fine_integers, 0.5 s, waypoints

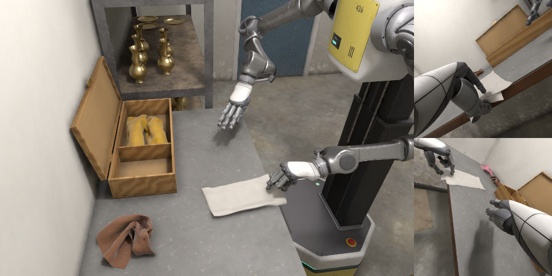R 461 -35 68, 3 3 -100, 64 77 4, 39, tips 30 105 101, 29 155 105, 5 166 110, -19 156 105. L 412 285 12, 57 3 -82, -82 -4 -57, 17, tips 14 -24 134, 17 -67 136, 7 -47 80, -11 -43 71. Base. Camera 710 924 742, -9 -78 -61, -99 12 0
46085,-3530,6770,10653,29412,643,3940,3047,10466,10082,2922,15499,10496,471,16553,11045,-1894,15643,10516,41241,28545,1193,-19138,18172,-5732,1695,1416,-2382,13419,1657,-6697,13558,680,-4697,7988,-1069,-4331,7136,0,0,0

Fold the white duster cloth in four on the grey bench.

46092,-3574,6765,10653,29412,645,3922,3018,10465,10086,2926,15509,10483,498,16564,11033,-1946,15591,10542,40671,28608,855,-19153,18139,-5742,395,1587,-3316,13422,1743,-5752,13570,668,-4711,7954,-1071,-4419,7071,51,2,2
